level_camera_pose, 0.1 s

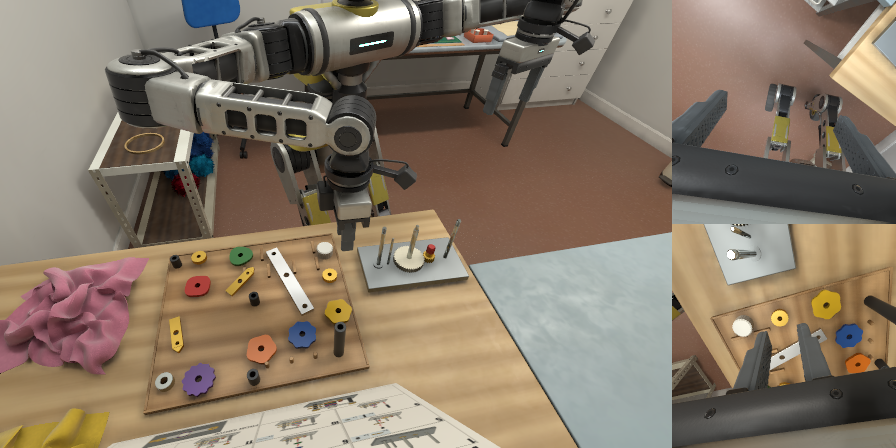R 26 430 402, 1 100 0, 16 0 -99, 28. L 371 316 692, 0 100 0, -84 0 -55, 110. Base. Camera 571, 2 71 71, 100 -2 0
R506607350501600500516500401028 L593579423500600500416500445110 B500500500

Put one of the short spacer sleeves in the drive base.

R491613346500600500516500401028
